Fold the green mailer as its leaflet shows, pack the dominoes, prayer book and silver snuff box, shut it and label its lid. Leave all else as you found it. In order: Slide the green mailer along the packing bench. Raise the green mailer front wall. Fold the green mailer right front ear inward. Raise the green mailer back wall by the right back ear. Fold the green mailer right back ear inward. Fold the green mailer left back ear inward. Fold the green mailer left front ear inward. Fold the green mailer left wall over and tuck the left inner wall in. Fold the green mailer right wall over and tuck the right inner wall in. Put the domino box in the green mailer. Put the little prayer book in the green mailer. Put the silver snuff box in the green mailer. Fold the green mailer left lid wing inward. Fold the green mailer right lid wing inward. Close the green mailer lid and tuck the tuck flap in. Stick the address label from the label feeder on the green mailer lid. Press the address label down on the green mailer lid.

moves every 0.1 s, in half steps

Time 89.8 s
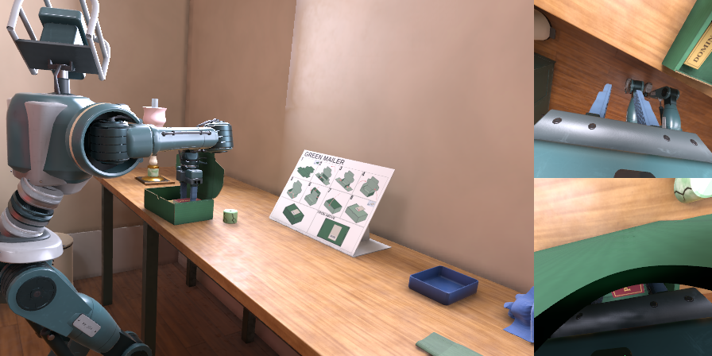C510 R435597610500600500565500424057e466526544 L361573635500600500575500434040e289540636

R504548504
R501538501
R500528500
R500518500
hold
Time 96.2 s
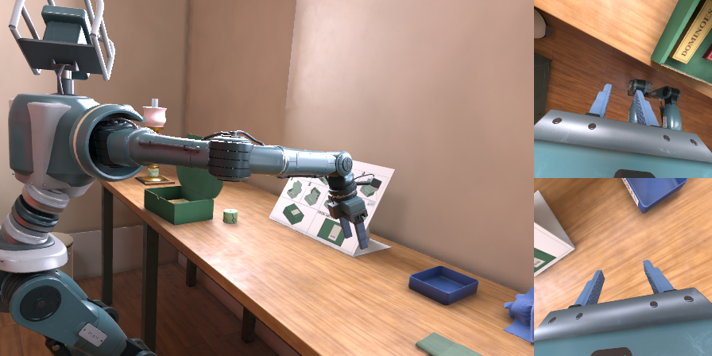C510 R565582499536593511530500405069e485526449 L367573627500600500575500434040e296540628

B496477499
B496476500
B496474500
B495473500
B495471499
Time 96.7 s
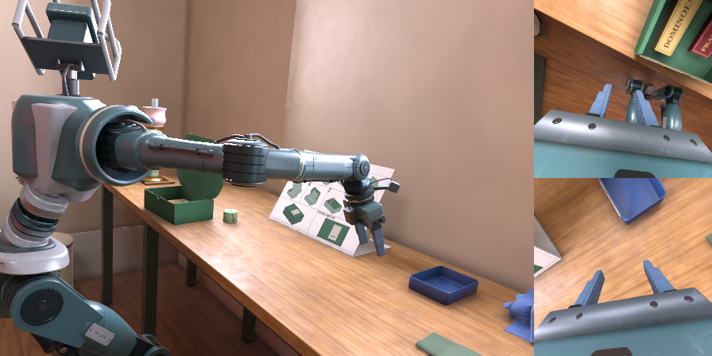C510 R574582488536593511530500405069e493526438 L376573617500600500575500434040e304540618

B495469500
B495467500
B494467500
B494466499
B494465499
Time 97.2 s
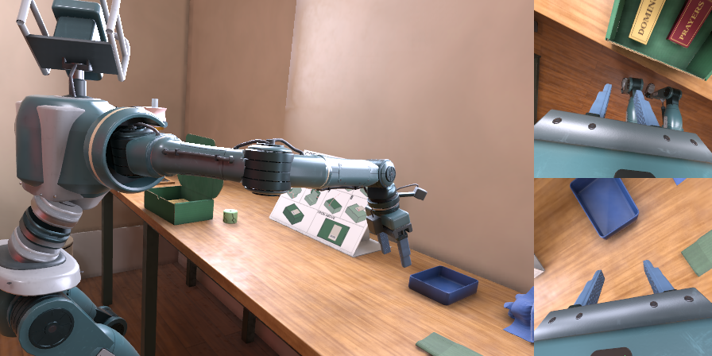C510 R583582476536593511530500404069e504526425 L386573604500600500575500434040e315540604

B494463499
B494462500
B493461500
B493461500
B493461499
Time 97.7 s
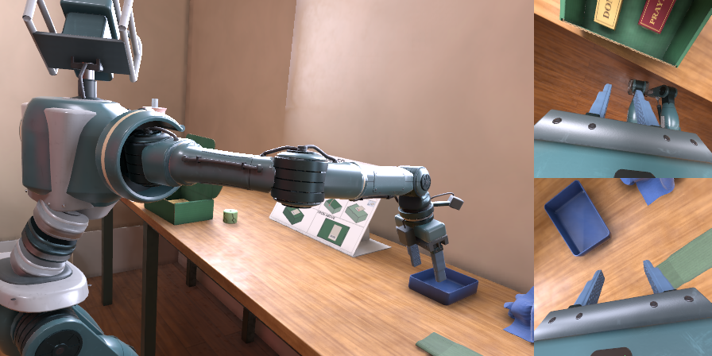C510 R597582458536593511529500404069e517526408 L401573587500600500575500434040e329540588

B493460499
B493459499
B493459500
B493459500
B493458500
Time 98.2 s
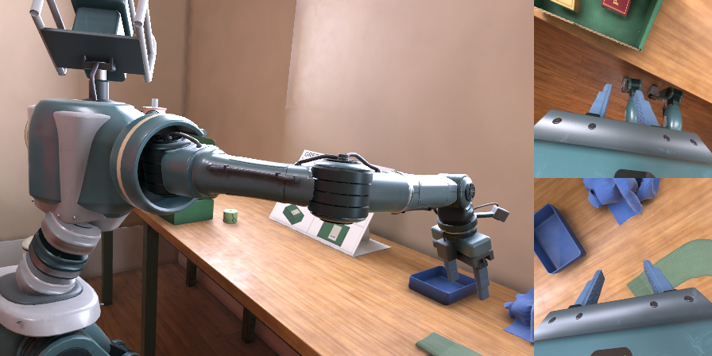C510 R611582440536593511529500404069e530526391 L414573569500600500575500433040e343540571

B493458499
B493459499
B493459500
B493459500
B493459499
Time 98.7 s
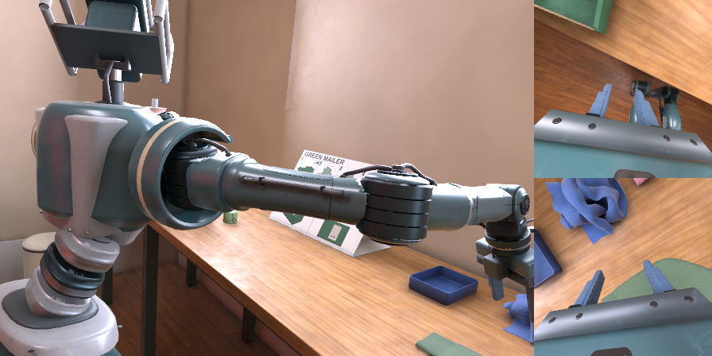C510 R625582422536593511529500404069e544526373 L429573552500600500574500433040e357540554

B494460499
B494461500
B494462500
B493463500
B493463499
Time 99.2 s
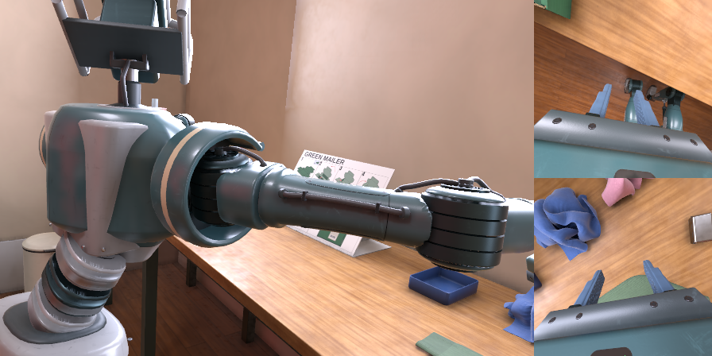C510 R638582405536593511529500404069e557526357 L442573536500600500574500433040e370540538

B494464499
B495465499
B495467500
B494468500
B494469500
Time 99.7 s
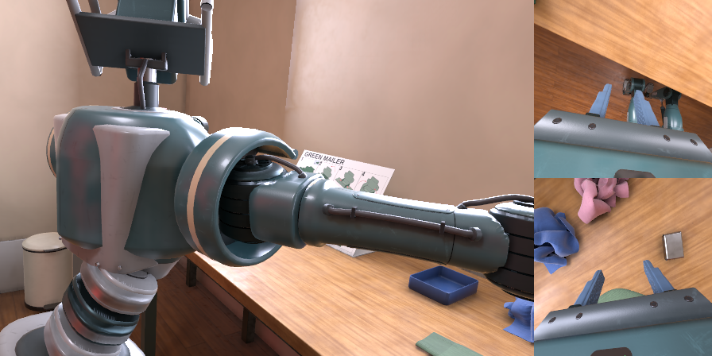C510 R650582391536593511529500404069e569526342 L454573521500600500574500433040e382540523

B495471500
B496473500
B496475499
B496476499
B496478500
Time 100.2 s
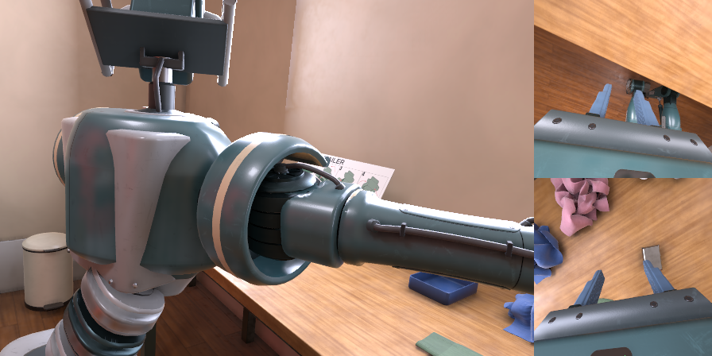C510 R659582379536593511529500404069e577526330 L463573510500600500574500433040e391540512

B496480500
B497482500
B497483500
B498485500
B498487500
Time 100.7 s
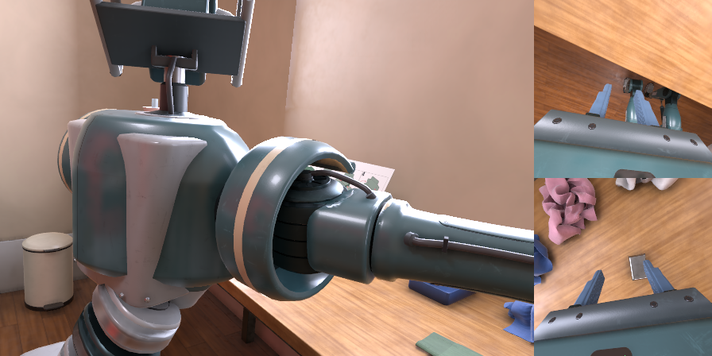C510 R665582371536593511529500404069e584526323 L469573502500600500574500433040e397540504

B498490500
B499492500
B499494500
B499496500
hold
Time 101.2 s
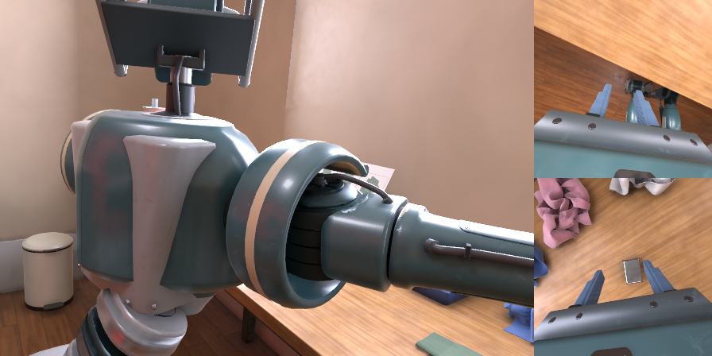C510 R667582368536593511529500404069e586526319 L471573499500600500574500433040e399540501

hold
hold
hold
hold
R490522481500506500503
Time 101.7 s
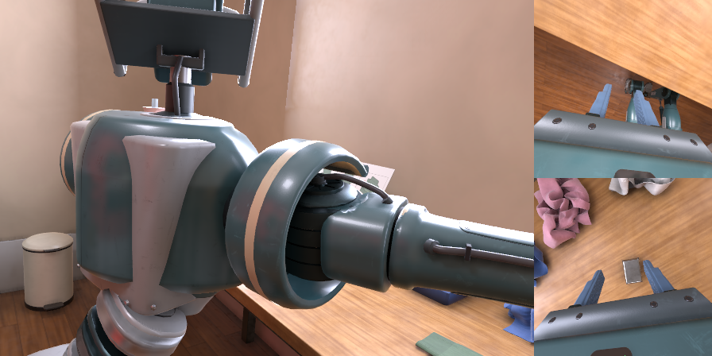C510 R667582368536593511529500404069e586526319 L471573499500600500574500433040e399540501

R482546467500510500500
R485572473500508500500
R493580490
R497556500
R500520500
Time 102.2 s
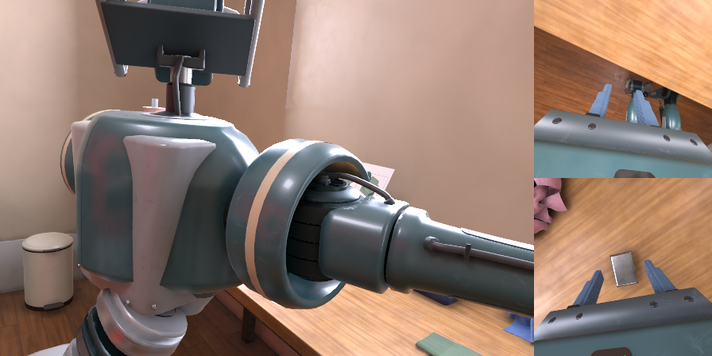C510 R664597363536593509524500403072e585529317 L471573499500600500574500433040e399540501

R500500500
hold
R500502500
R496514499500498500500
R492528497500496500500
R492540497500496500500
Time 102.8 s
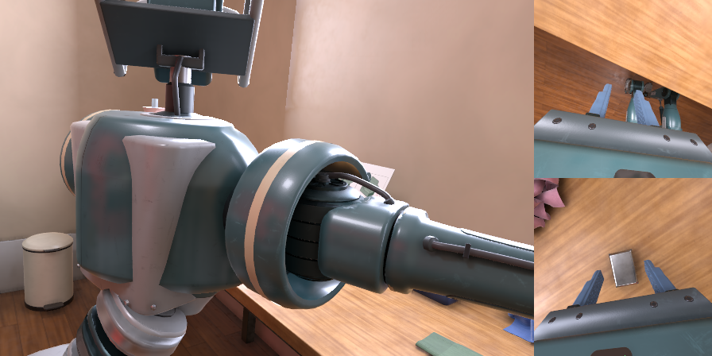C510 R664600363536593509525500403072e584529316 L471573499500600500574500433040e399540501

R496540499
R499526501
hold
R500500500
hold
R500500500500500500467
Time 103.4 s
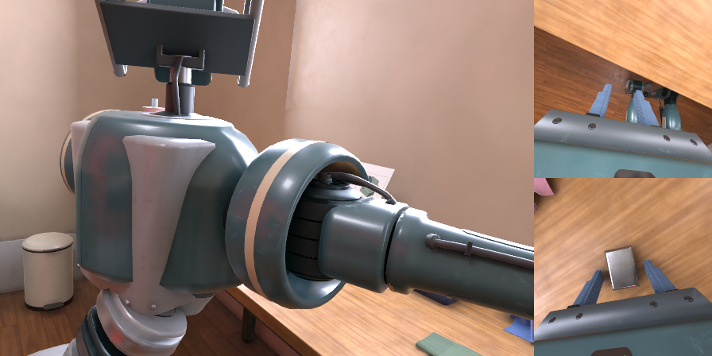C510 R663606363536593510526500403072e585530317 L471573499500600500574500433040e399540501

R500500500
hold
hold
hold
hold
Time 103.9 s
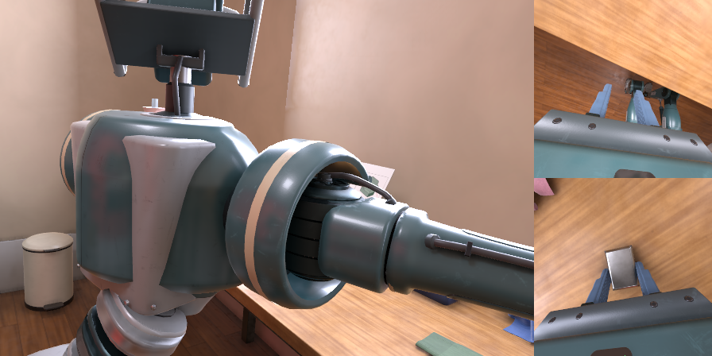C510 R663606363536593510526500403044e585530317 L471573499500600500574500433040e399540501

R500496500
R500480500
R500460500
R496436501
R491422508
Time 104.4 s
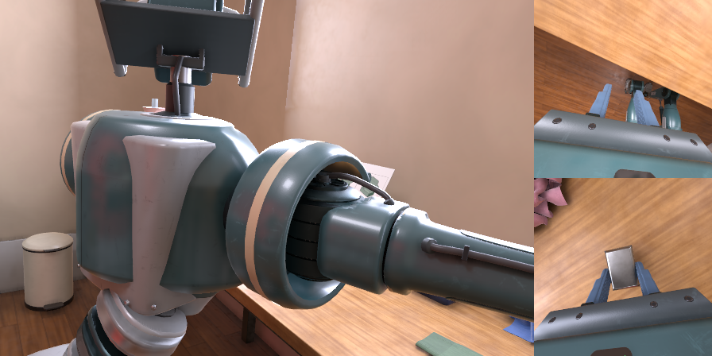C510 R663596363536593510526500403044e584529315 L471573499500600500574500433040e399540501

R473434521500496500500
R451454536500492500500
R430472551500490500500
R417484564500490500500
R410490568500488500500
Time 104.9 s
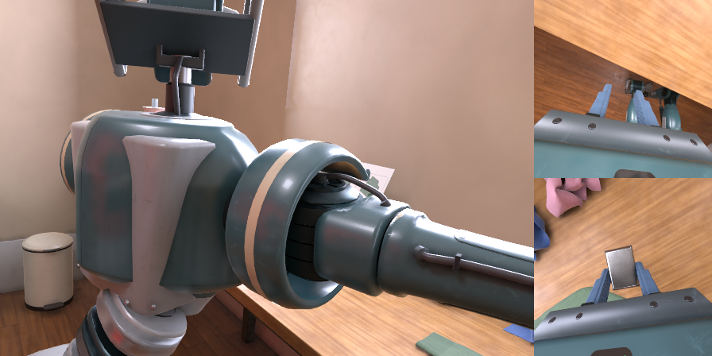C510 R646586375536592512533500406044e581528310 L471573499500600500574500433040e399540501

R410492568499488501500
R411490567501488501500
R409490570501488501500
R409490567500488500500
R410490568500488500500e518488527 Le500502500
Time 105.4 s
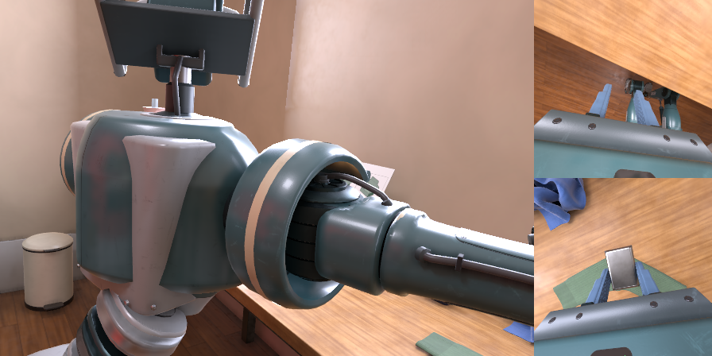C510 R622584393535592516543500410044e582528312 L471573499500600500574500433040e399540501

R411490567500488500500
R410488568501488501500
R410492565500488503500
R410490565499488501500
R410490568500488500500e529482567
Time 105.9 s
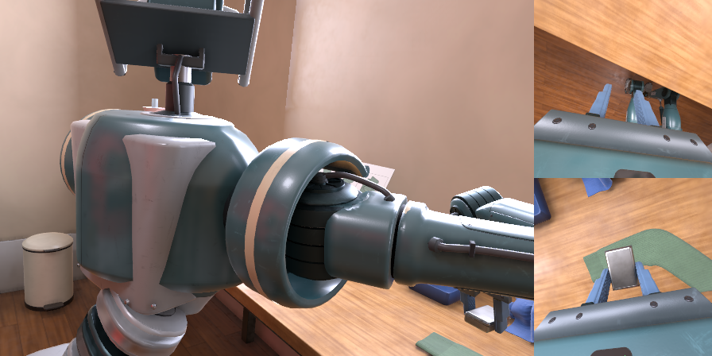C510 R598581411532593519553499415044e588525324 L471573499500600500574500433040e400540501

R410490568501488501500e526478578
R411490567500488500500
R410490565500488500500
R409490567501488501500
R409490567501488501500
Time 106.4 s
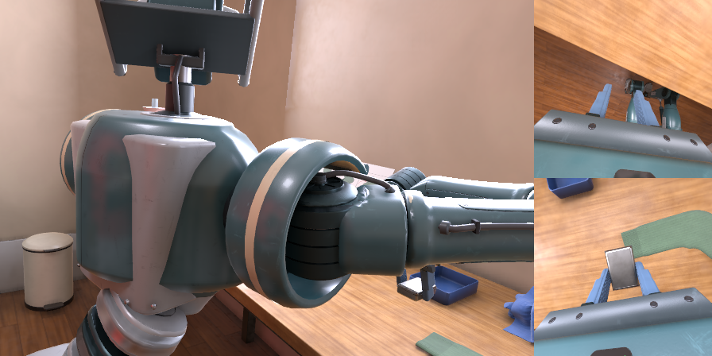C510 R575578429530593523561500421044e594521348 L471573499500600500574500433040e400540501

R410488565500488500500e499480607
R410488568500488500500e487478616
R410486568500488500500e480480611
R409486567501488501500e472486609
R410488565501488501500e465486601
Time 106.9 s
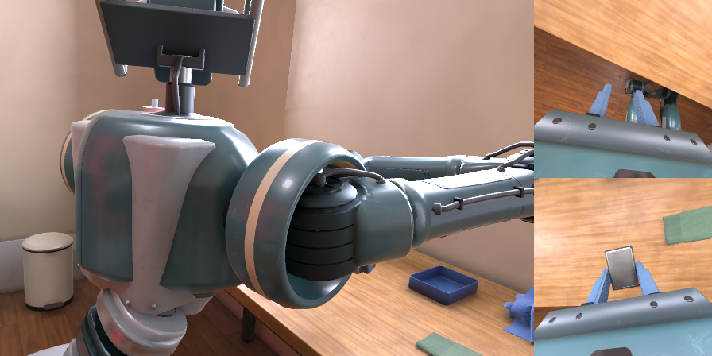C510 R551575446527593526569500428044e590516378 L471573499500600500574500433040e400540501

R411488564501488501500e458488597
R426488553500490500500
R449492536500492500500
R474496519
hold
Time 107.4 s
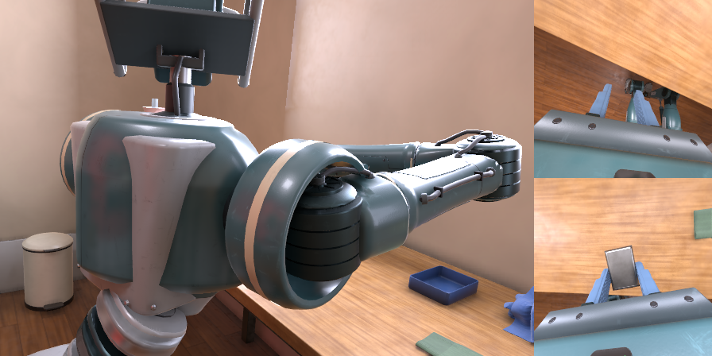C510 R536573457525593528574500433044e581514396 L471573499500600500574500433040e400540501

hold
hold
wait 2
B500501500
B500503500
B500505500
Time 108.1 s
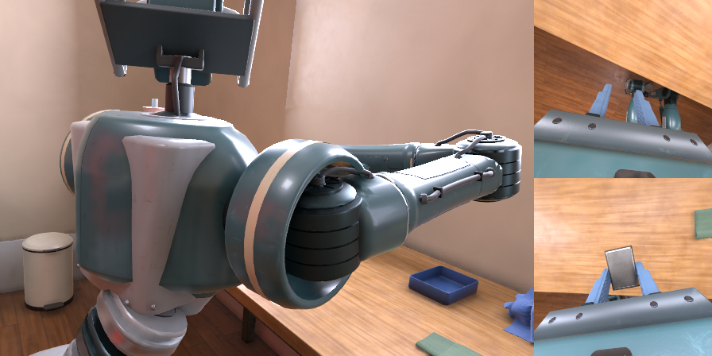C510 R536573457525593528574500433044e581514396 L471573499500600500574500433040e399540501

B501506499
B501508499
B501510499
B501513499
B501515499
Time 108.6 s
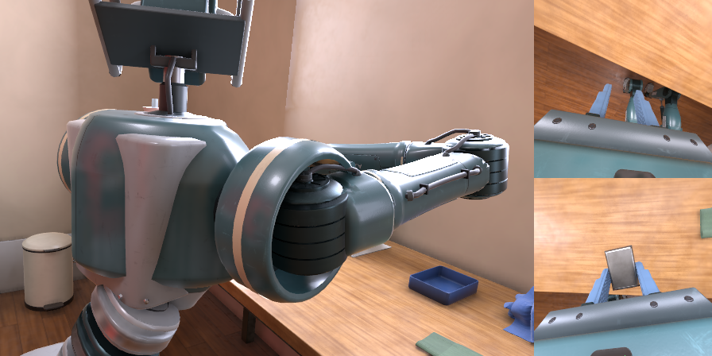C510 R534573460525593528574500433044e578514399 L469573502500600500574500433040e396540505

B501516498
B502517498
B502519498
B502521498
B502523498
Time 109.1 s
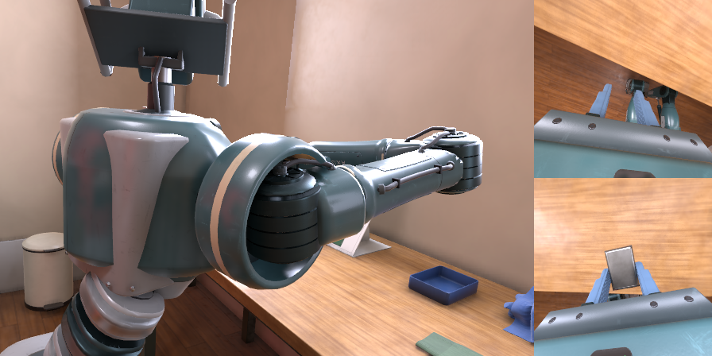C510 R527573467525593528574500432044e571514405 L463573510500600500573500432040e391540513

B502525498
B502526498
B502527497
B503529497
B503530497
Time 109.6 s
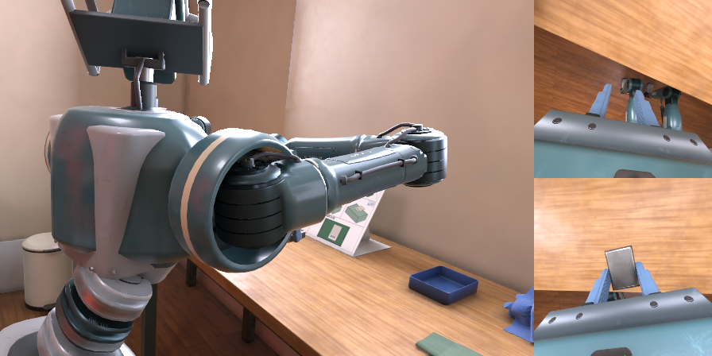C510 R519573475526593527573500432044e562514415 L455573519500600500573500432040e382540524

B503531497
B503532497
B503534497
B503535497
B503537497
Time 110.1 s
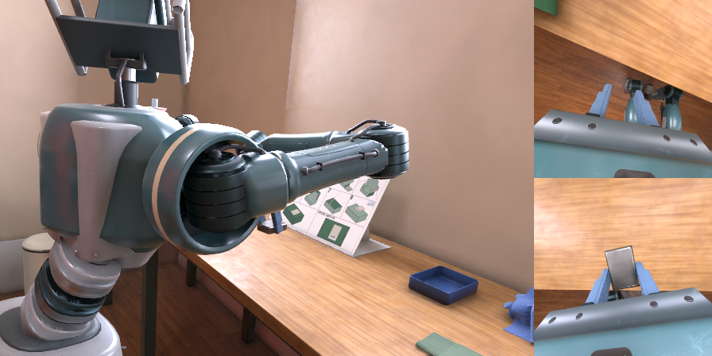C510 R509573488526593527572500431044e550514427 L445573532500600500572500431040e372540538

B503537496
B503538496
B504539496
B504540497
B504540497
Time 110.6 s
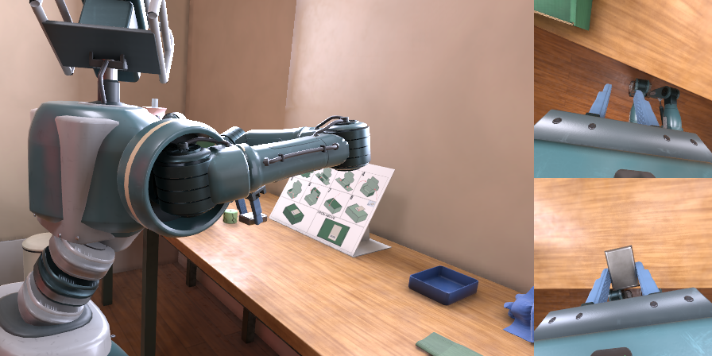C510 R495573504526593527571500430044e537514441 L432573549500600500571500430040e360540554

B503540496
B503541496
B504541496
B504541496
B504542496
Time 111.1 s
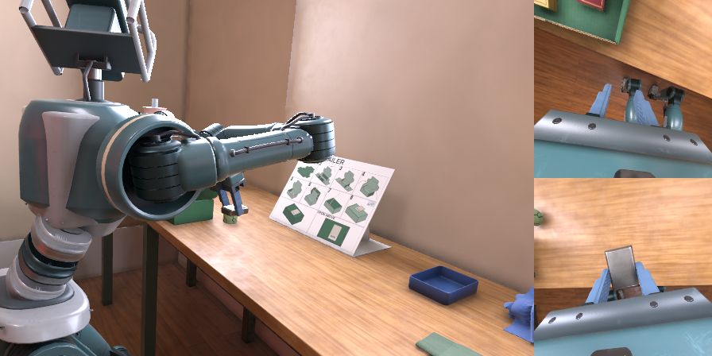C510 R482573519527593526570500429044e523514456 L420573565500600500570500429040e348540572

B504542496
B504542496
B504542496
B503542496
B503542496
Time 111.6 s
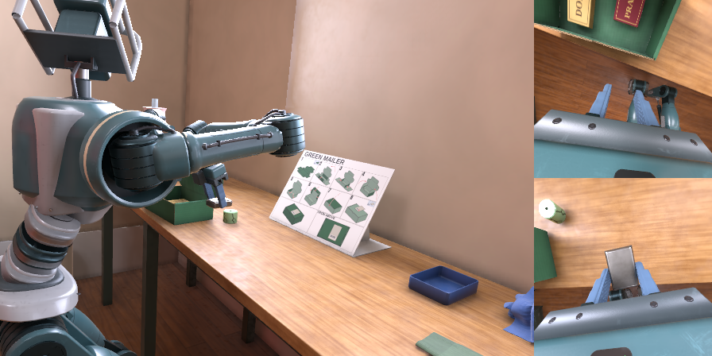C510 R469573536527593526569500428044e509514471 L407573582500600500569500428040e336540590

B504541496
B504540496
B504540496
B503540497
B503539497
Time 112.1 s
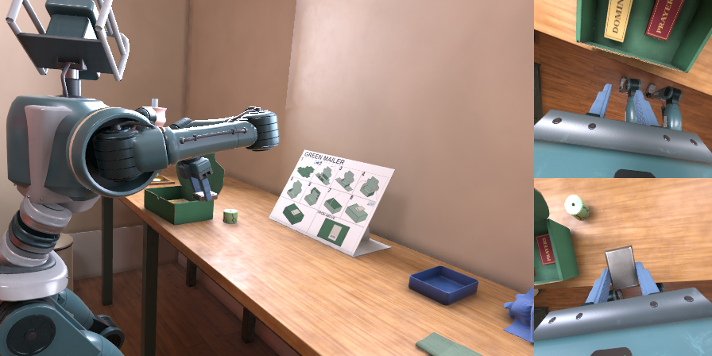C510 R456573552528593526568500427044e496514487 L395573599500600500568500427040e324540608

B503538496
B504537496
B504537497
B503536497
B503534497
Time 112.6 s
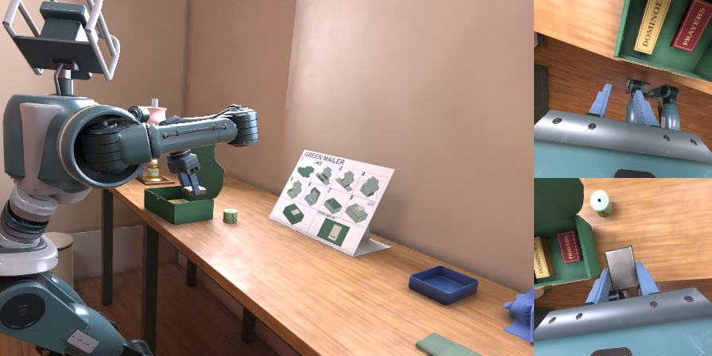C510 R445573566528593525567500426044e484514501 L384573615500600500567500426040e313540624

B503533497
B503531497
B503530497
B502529497
B502528497
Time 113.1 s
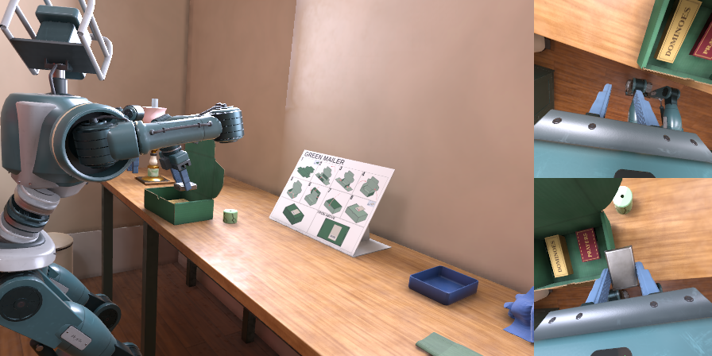C510 R436573579528593525566500425044e474514513 L376573628500600500566500425040e305540638

B502526497
B502525498
B502523498
B502522498
B502520498
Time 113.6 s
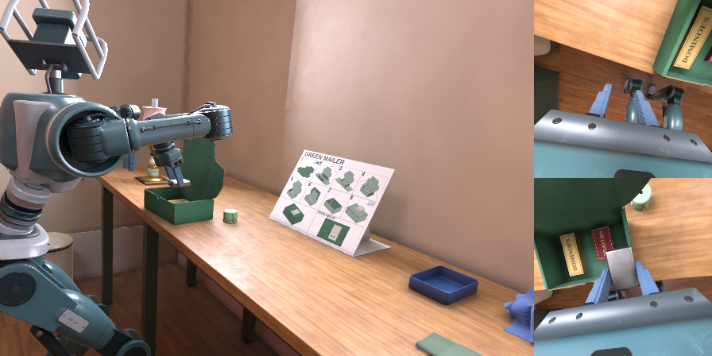C510 R429573588528593525566500425044e466514522 L369573637500600500566500425040e298540649

B502518498
B502516499
B501515499
B501513499
B501511499
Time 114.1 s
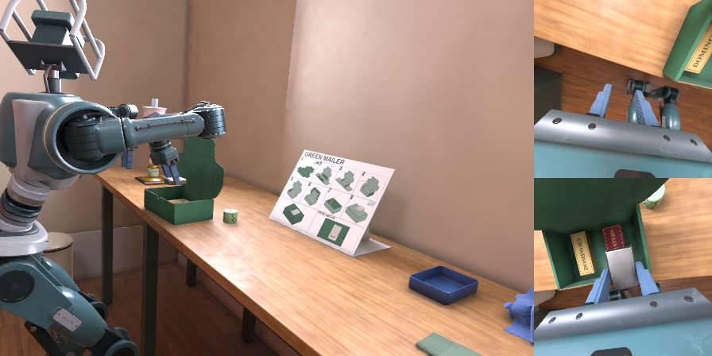C510 R424573595529593524565500424044e461514529 L364573645500600500565500424040e294540656

B501508499
B500507499
B500505499
B500503500
hold
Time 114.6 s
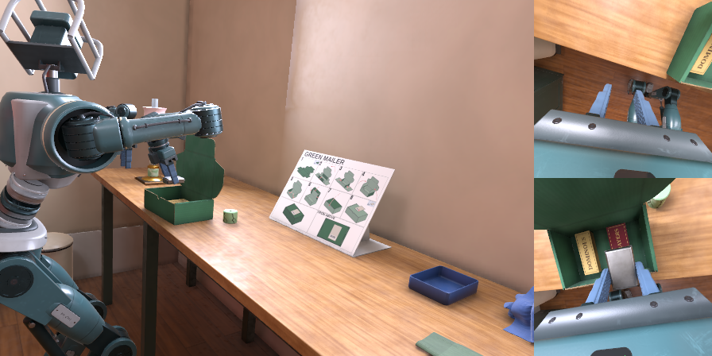C510 R422573597529593524565500424044e459514531 L363573647500600500565500424040e292540659

hold
hold
hold
R513508513
R529518527
R546532544
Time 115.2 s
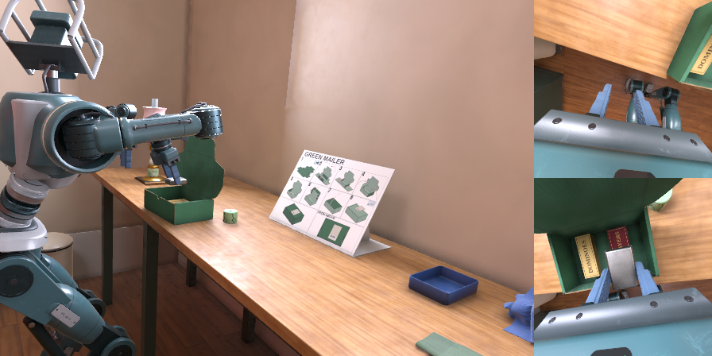C510 R424574599529593524565500424044e459515532 L363573647500600500565500424040e292540659

R553540552
R545556543
R527568524
R511574511
R504570504
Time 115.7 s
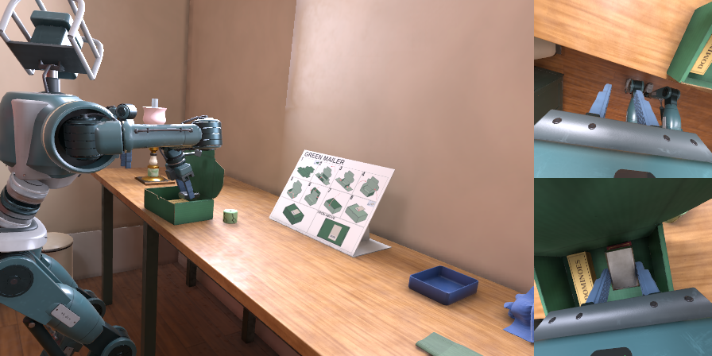C510 R434588609529593524565500424044e459524534 L363573647500600500565500424040e292540659

R501558501
R500542500
R497526500
R499518499
R500508500
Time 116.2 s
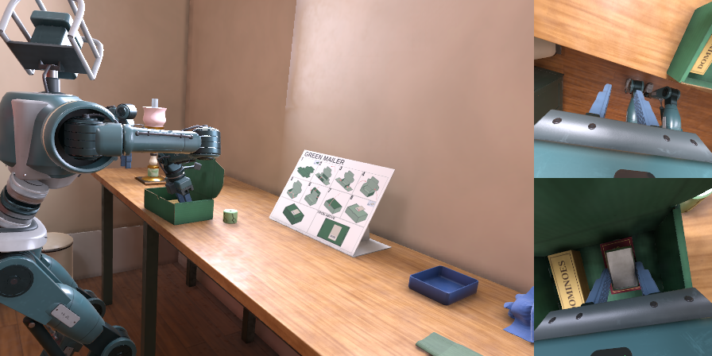C510 R434601609529593524565500424044e458530535 L363573647500600500565500424040e292540659

hold
hold
R500500500500500500510 L507500504492490500520
R500498500 L514498509483480500500
R500488500 L524496513475468500500
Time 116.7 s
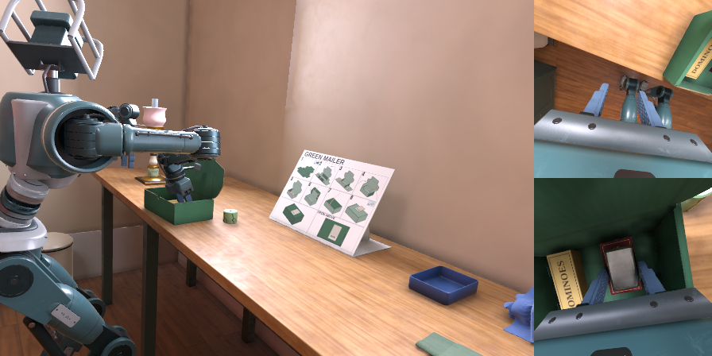C510 R434601609529593524565500424054e458530535 L365573649501600492572494431055e293541659

R500470500 L531496515467458498500
R500446500 L534496517465454498500
R500430500499502501500 L535494519463454497500
R497434497501512504500 L537494520463454497500
R496452493501524507500 L537492520465454498500
